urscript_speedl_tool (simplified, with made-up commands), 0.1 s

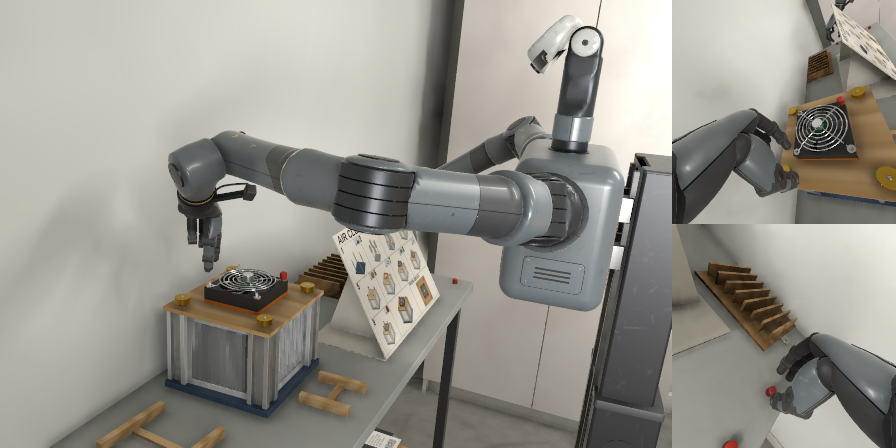R 234 647 1834, 0 100 0, -99 0 17, 28, tips 16 25 124, 26 69 125, 6 69 125, -13 40 67. L -209 415 1103, 0 100 0, 13 0 -99, 19, tips 17 -21 124, 26 -71 126, 6 -44 75, -13 -41 66. Base. Camera 697, 2 29 96, 100 -6 0

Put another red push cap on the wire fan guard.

right: speedl(in_tool([0.000, 0.000, 0.000, 0.00, 0.00, 0.00]), a=5)
right: rq_move(183)
right: set_thumb([0.000, 0.000, 0.000])
right: set_index([0.000, 0.000, 0.000])
right: set_middle([0.000, 0.000, 0.000])
right: set_ring([0.000, 0.000, 0.000])
left: speedl(in_tool([0.000, 0.000, 0.000, 0.00, 0.00, 0.00]), a=5)
left: rq_move(203)
left: set_thumb([0.000, 0.000, 0.000])
left: set_index([0.000, 0.000, 0.000])
left: set_middle([0.000, 0.000, 0.000])
left: set_ring([0.000, 0.000, 0.000])
set_base([0.000, 0.000, 0.00])
